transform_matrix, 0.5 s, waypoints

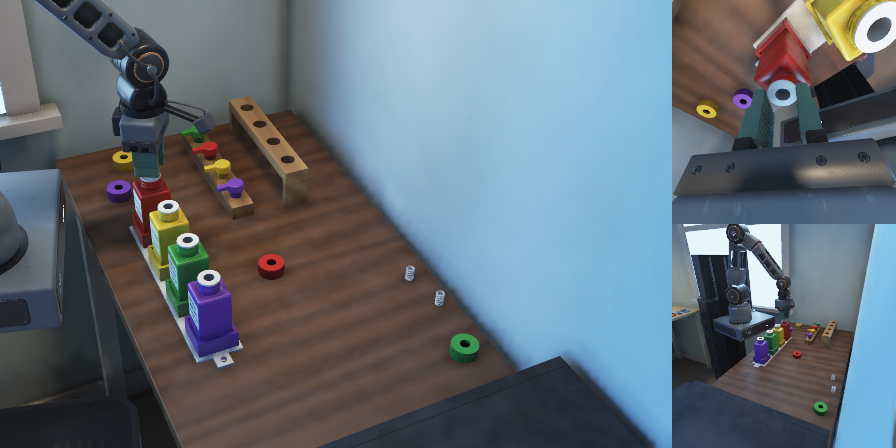R 327 114 911, 0 0 -100, -26 -97 0, 26. Base. Camera 338 -1093 1728, 19 76 -62, 98 -21 5
matrix: 0.965 -0.261 0.003 0.327 -0.261 -0.965 0.003 0.114 0.002 -0.004 -1.000 0.911; gripper: 0.026
base: 0.000 0.000 0.000

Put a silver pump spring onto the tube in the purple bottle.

matrix: 0.985 -0.174 0.005 0.354 -0.174 -0.985 -0.002 0.028 0.005 0.001 -1.000 0.940; gripper: 0.032
